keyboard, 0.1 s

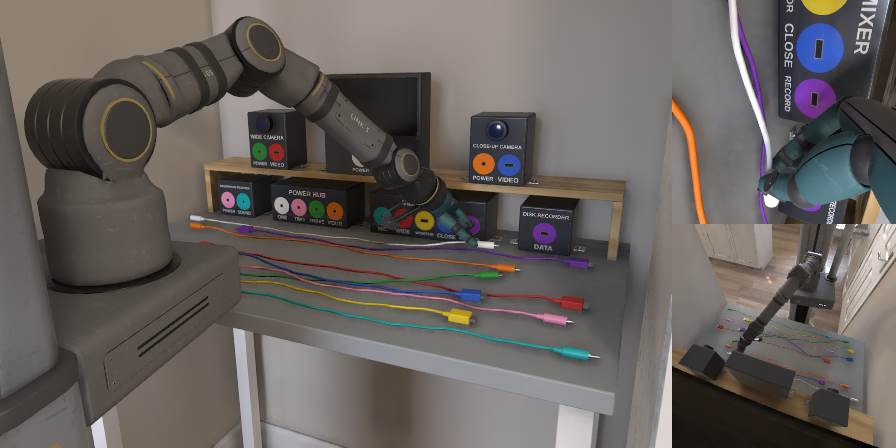R 243 327 997, 63 73 -26, 35 4 94, 0, tips 13 32 105, 14 48 106, 5 37 57. Base. Camera 363, -1 28 96, 100 3 0

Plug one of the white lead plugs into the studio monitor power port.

> a4 r12 s5 q1
